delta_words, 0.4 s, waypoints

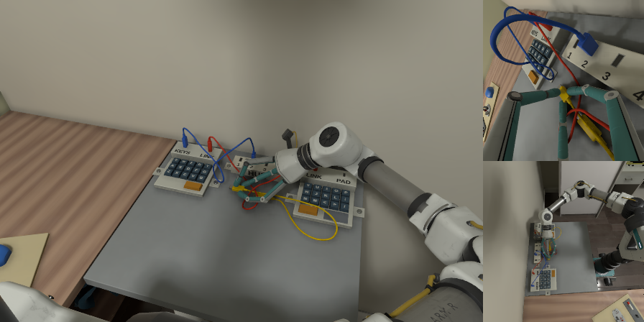R -13 657 633, -73 66 20, 63 75 -18, 16, tips 0 -13 200, 14 6 198, -13 7 198. Base. Camera 673, -1 67 75, 100 2 0

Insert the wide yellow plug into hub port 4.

R up 15 tipaway 0 close 15t500500500i496500499m503499500
